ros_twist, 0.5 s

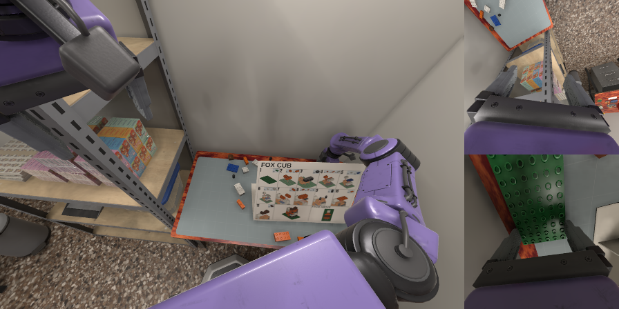R 416 -675 20, 0 1 -100, -90 44 0, 89. L 328 79 621, 26 14 -96, -45 89 1, 94. Base. Camera 122 -26 756, 59 -21 -78, -34 -94 0

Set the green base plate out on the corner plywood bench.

right_twist: {linear: {x: 0.000, y: 0.005, z: 0.097}, angular: {x: 0.00, y: 0.00, z: -0.07}}
right_gripper: {position: 0.079}
left_twist: {linear: {x: 0.000, y: 0.000, z: 0.000}, angular: {x: 0.00, y: 0.00, z: 0.00}}
left_gripper: {position: 0.094}
cmd_vel: {linear: {x: 0.000, y: 0.000}, angular: {z: 0.000}}
